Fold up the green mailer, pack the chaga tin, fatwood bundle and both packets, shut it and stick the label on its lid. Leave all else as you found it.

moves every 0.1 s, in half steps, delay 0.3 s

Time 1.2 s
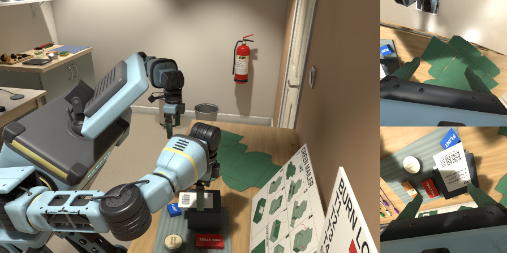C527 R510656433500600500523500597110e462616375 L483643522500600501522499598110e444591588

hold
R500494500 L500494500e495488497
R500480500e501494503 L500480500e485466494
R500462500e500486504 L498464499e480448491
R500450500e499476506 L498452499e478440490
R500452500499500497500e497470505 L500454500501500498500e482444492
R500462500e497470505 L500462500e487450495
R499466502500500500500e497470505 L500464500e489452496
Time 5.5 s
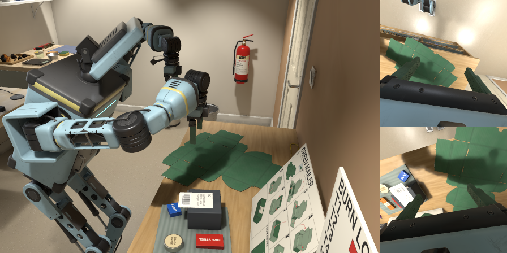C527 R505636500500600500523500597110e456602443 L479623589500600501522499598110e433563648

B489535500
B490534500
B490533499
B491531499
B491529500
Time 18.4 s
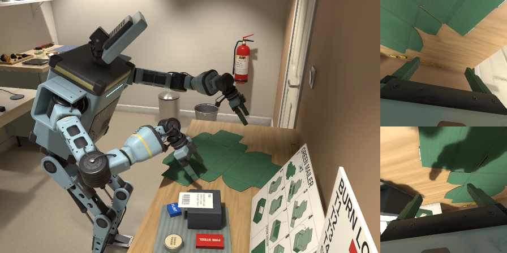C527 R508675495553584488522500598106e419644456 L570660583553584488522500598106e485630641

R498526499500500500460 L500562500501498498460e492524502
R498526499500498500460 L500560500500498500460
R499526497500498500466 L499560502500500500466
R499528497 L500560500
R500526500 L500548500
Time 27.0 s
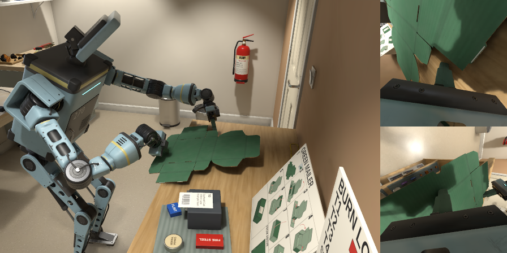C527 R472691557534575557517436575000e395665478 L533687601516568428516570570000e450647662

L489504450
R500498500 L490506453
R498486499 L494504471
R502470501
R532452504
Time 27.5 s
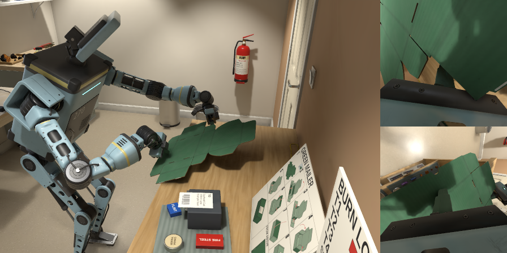C527 R472692557534575557517436575000e395666479 L531688593516568428516570570000e450649659

R565444512
R588462515
R599488517e565464555
R601510516
R593522511
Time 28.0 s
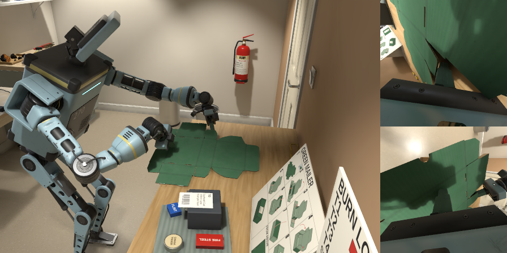C527 R481682559534575557517436575000e401661482 L530688591516568428516570570000e450649658

R556530507
R521530503
R504530500
R502528501
R502522501
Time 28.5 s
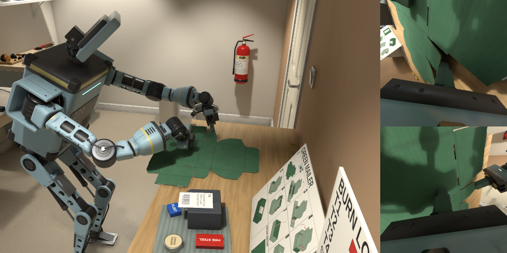C527 R502686562533575557517436575000e415654497 L530688591516568428516570570000e450649658

hold
L499504497499500502500
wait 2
L489486482505500499500
L478470467514498496500
L480462463517496494500
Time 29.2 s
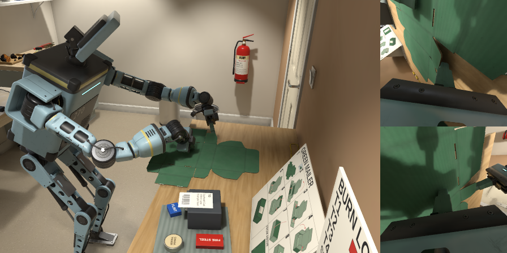C527 R503688562534574557517435574000e415656498 L530688591516568428516570570000e450649658

L485466466518496492500
L489474464518498492500
L490480462520498493500
L491490460521498491500e514474476
L492498457521498491500
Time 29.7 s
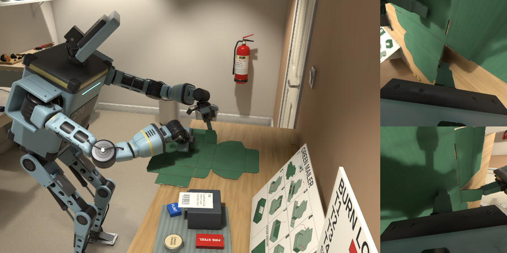C527 R503688562534574557517435574000e415656498 L526681583522575438517560578000e450648660

L492510457521498491500
L492518461521498491500
L494524467520498493500
L497528473517498494500
L497532477516500493500
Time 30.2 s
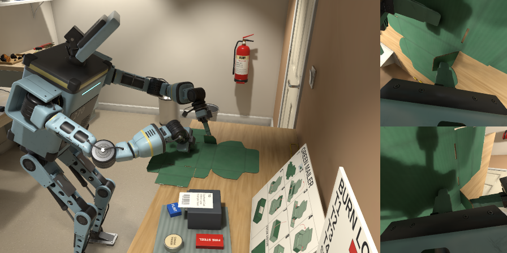C527 R503688562534574557517435574000e415656498 L523679572530584454519542589000e453642652

L498534483512500495500
L499524490506500497500
L501506498
L503490506494500503500
L505470515489500507500
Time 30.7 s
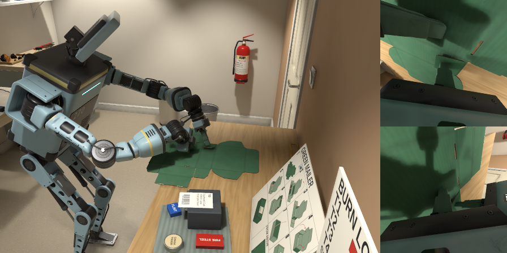C527 R503688562534574557517435574000e415656498 L522686565536588469521525595000e453642642

L505452519503500506500
L504442516519502504536
L506440513526502503500
L513448521529502502500
L526470535529502502500
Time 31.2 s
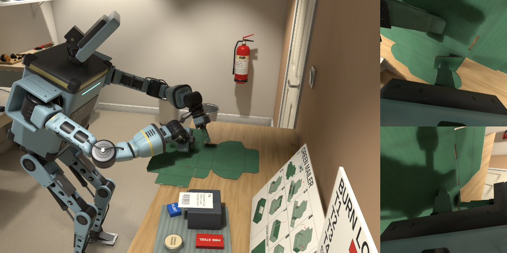C527 R503688562534574557517435574000e415656498 L522680568535588468520526594000e454639644

L536492546526500503500
L525502533518500501500
L510502510
L503500502500500500500
hold
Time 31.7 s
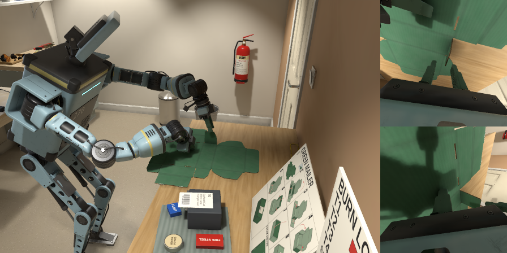C527 R503688562534574557517435574000e415656498 L527669576532594491521503598036e456627635

hold
L505526499500500500490
L506548497e496516495
L506556497e496518495
L505550499500500500474e497518494
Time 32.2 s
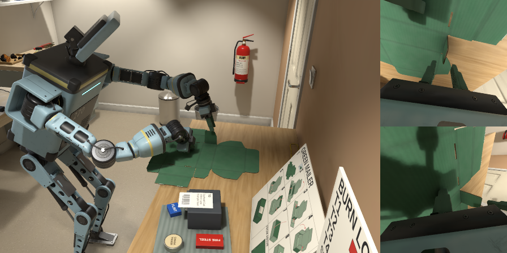C527 R503688562534574557517435574000e415656498 L528669577532595493521500598036e456626635

L503534499
L499510497
L489494503
L476486505500500496500
L468482505497500485500
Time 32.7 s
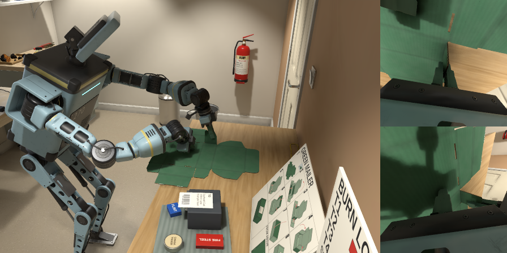C527 R503688562534574557517435574000e415656498 L528680576532595493521500598003e455630633

L462482506493502475500
L462486506491502467500
L461490503492502458500
L460496502490504453500
L457502503488504452500
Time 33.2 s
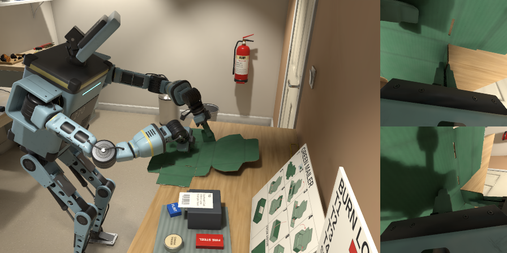C527 R502688563533574558517435574000e415656499 L524678578546589492519499598003e455634646

L457512503491504460500e479536545
L458520501494504469500e481530533
L458528501497504485500
L460538502
L464544503
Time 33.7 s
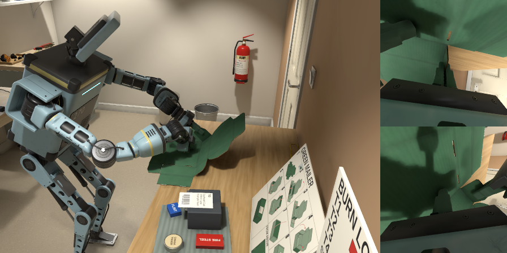C527 R502688563534574558517435574000e415656499 L516676580581556484519500598002e451645663

L467550502
L477544501
L488532498501502510527
hold
L499518497500502509500
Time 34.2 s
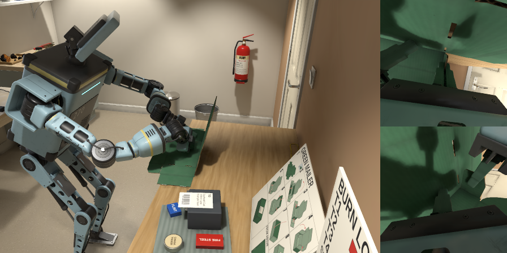C527 R502688563534574558516435574000e415656499 L507680581587546482520500598003e447650667

hold
L503498499501502503540
L504480498507508504540
L506460497512518507540
L507460495522530510540e520442518
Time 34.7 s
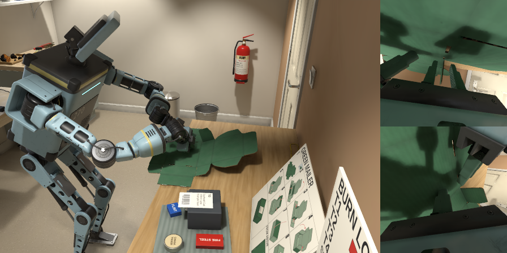C527 R502688563534574558517435574000e415656499 L506684581585550482521500598030e447652667

L504474493529540514539
L504482493532542516500
L507484495532544516500
L510486494532544516500
L515490495532544516500
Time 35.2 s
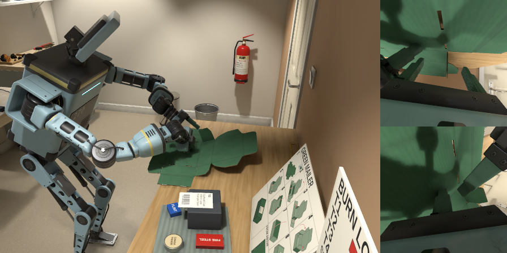C527 R502688563534574558516435574000e415656499 L507676580576560473542487590100e450641671

L516494493532544516500
L517496494532544516500
L519500495534544517500
L519500495534544517500
L519500495533544514500
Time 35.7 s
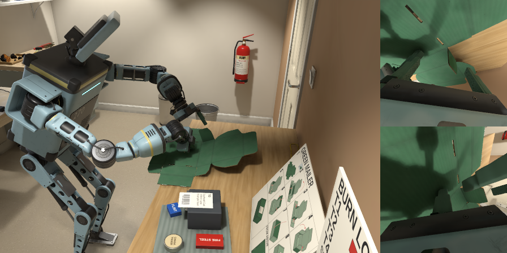C527 R502688563534574558517435574000e415656499 L509672579552579468577473558110e454627669

L521502496533544514500
L522502498533544514500
L522500498533544514500
L514500499522530510500
hold
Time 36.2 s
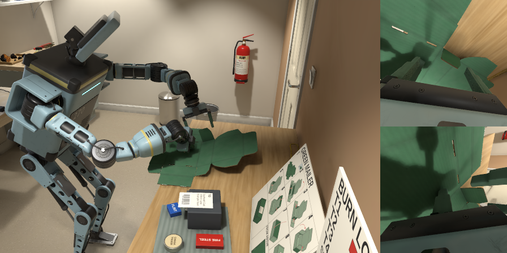C527 R502688563534574558517435574000e415656499 L514672578527594480596475512110e457620653

hold
hold
hold
L504504500
L505504499
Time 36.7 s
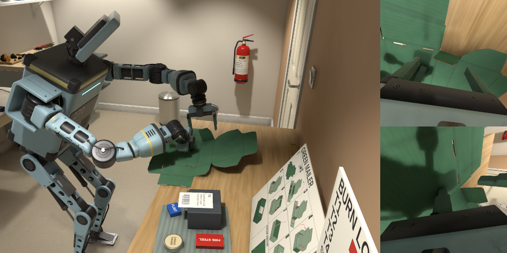C527 R502688563534574558517435574000e415656499 L516671578516598491598483488110e457618641

L505504499
hold
hold
L498514503500496500500
L493528508500494500500
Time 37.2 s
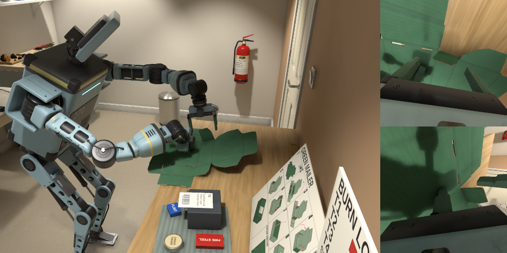C527 R502688563534574558516435574000e415656499 L517672578516598491598483488110e457618640

L494532510500494500500e502508517
L493528508500494500500
L490520506
L486510504501498503500
L482496504
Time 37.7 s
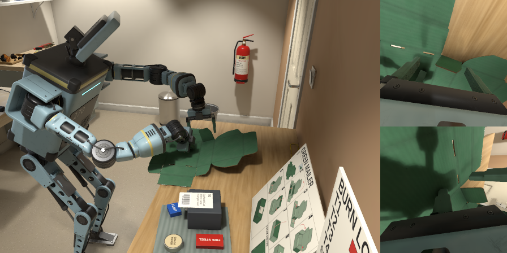C527 R502688563534574558516435574000e415656499 L516677579517598492598483492110e457619643

L474486506501500507500
L467486506501500510500
L462488506501500510500
L458492506501500514500
L455494507501502519500
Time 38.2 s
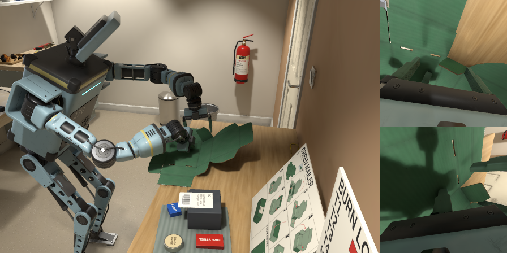C527 R502688563534574558516435574000e415656499 L510676581514599492599485494110e457619647

L455502507503502520500
L457508508502500517500e499498513
L459512507502500517500
L464514507502500517500
L470514504502500517500
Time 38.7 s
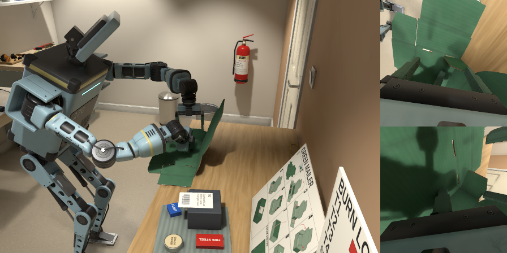C527 R503688563534574558516435574000e415656499 L499672582504600492600496493110e457618652

L477514503503500520500
L482516504503502523500
L485518503504502525500
hold
hold
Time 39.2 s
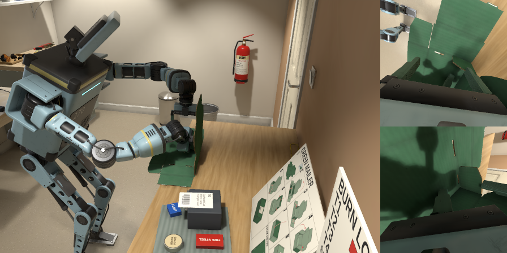C527 R503688563534574558516435574000e415656499 L492672583493599493600507494110e457618654

hold
R502498497
R499478495494498499540 L487522502503502515500
R480472482482488492540
R459476472468478484540
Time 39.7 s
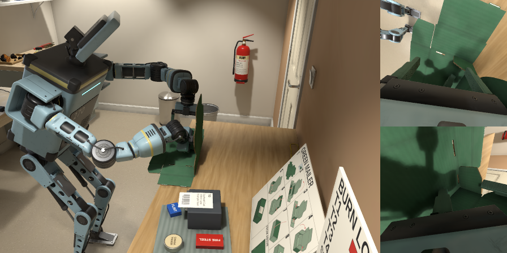C527 R502688563534574558517435574000e415656499 L492672583489599493599511494110e457619653

R450484467463474481540
R448484466462472483540
R450484467462472483535e487472454
R451482465462472483500
R451482465462472483500
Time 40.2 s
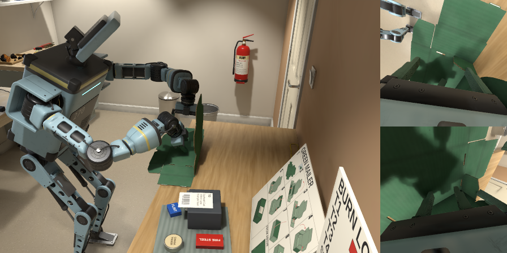C527 R493682557535583544496454589056e413653491 L492672583487599493599512494110e457619652

R452482468462472483500
R452482468462472483500
R453482466462472483500
R451482465462472483500
R452480468462472483500
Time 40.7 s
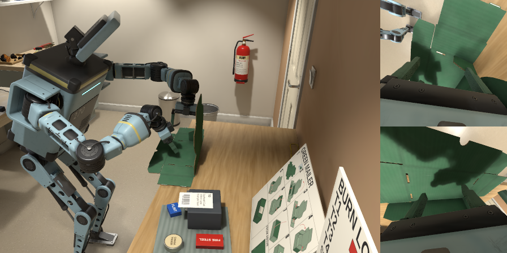C527 R479677547541588522466492594084e409646479 L492672583487599493599512494110e457618652

R451484472462472483500
R449486480462472483500
R448494498463472484500
R452502516464474482500
R457514526463474481500e520496521
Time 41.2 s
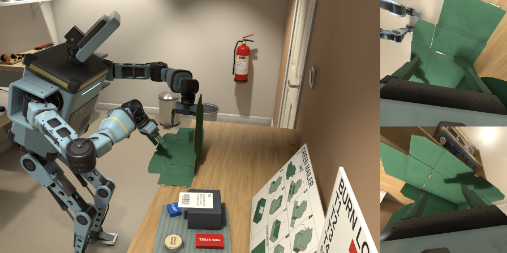C527 R465671539554584503445533577084e404639469 L492672583487599493599512494110e457618652

R465526529462472483500
R481540521462472483500
R492554514462472483500
R501558510462472483500
R506552506466476483500
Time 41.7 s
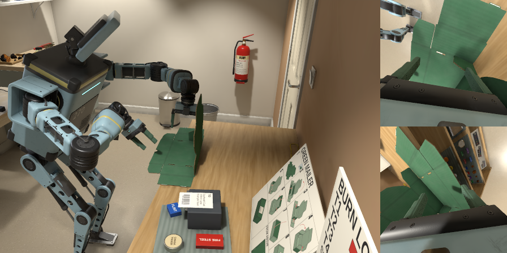C527 R454674544569572491437565542084e407638472 L492672583487599493599512494110e457618652

R505532503481484489500
R502512501493494496500
hold
hold
hold
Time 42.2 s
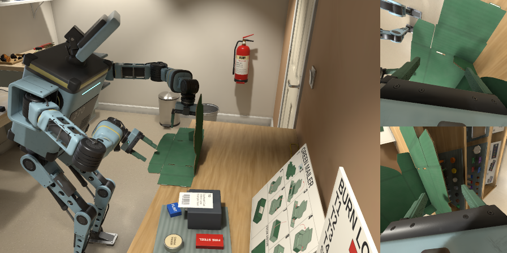C527 R454686546580558488442581509084e409642476 L492672583487599493599512494110e457618652

hold
R503502499
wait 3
R521502496e505488499
R541504493
R548504493
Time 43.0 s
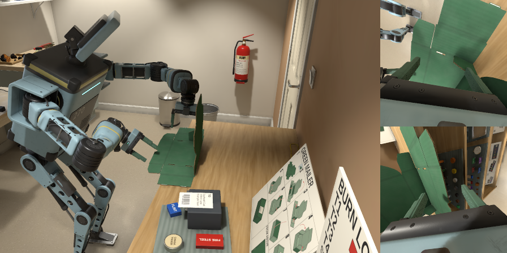C527 R454686546580558488442581509084e409642476 L492672583487599493599512494110e457618652

R546504492
R544504491
R542502492
R525502496
R510500499
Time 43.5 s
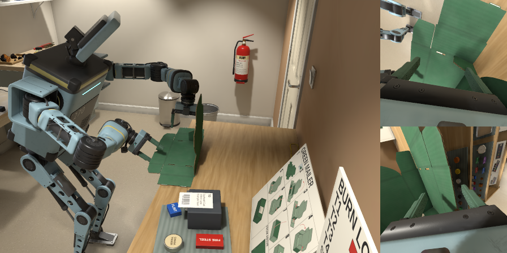C527 R463687544580558487442581509084e410640476 L492672583487599493599512494110e457619652

hold
R500500500500500500460
R500502500500500500460
R500502500500500500460
R503500499500500500460
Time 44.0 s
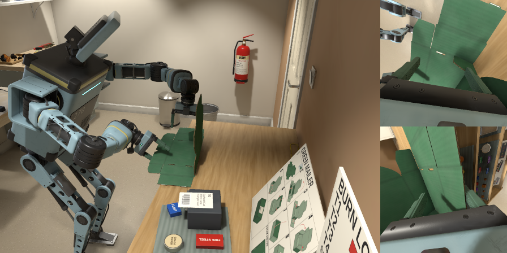C527 R469687543580558488442581509084e410639476 L492672583487599493599512494110e457619652

R504500500500500500460
R506498501500500500460
hold
hold
hold
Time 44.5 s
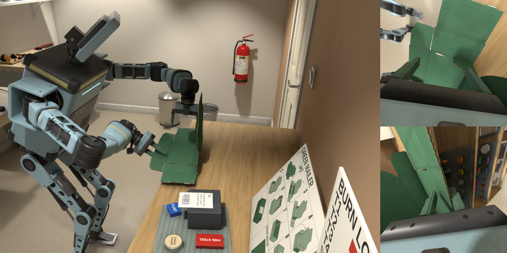C527 R468688543580559488442581508026e410639476 L492672584487599493599512494110e457618653

R497510501502502504500
hold
hold
R502506504504506525500e513482510 L496522502
R507502508507510545500 L504524500
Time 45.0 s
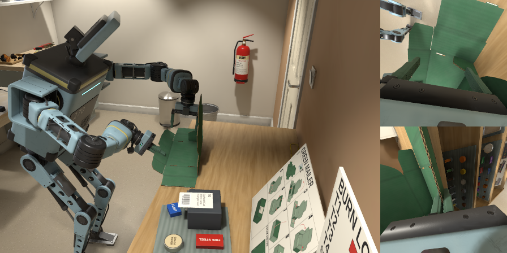C527 R469686543581557488444582507003e410639476 L492672583487599493599513493110e457619652

R510500510509514549500 L512524500
R515500511510514547500 L514524499
R518500508510514547500 L515524497
R518500508510514547500 L515524497
R519500506511514545500 L514526496
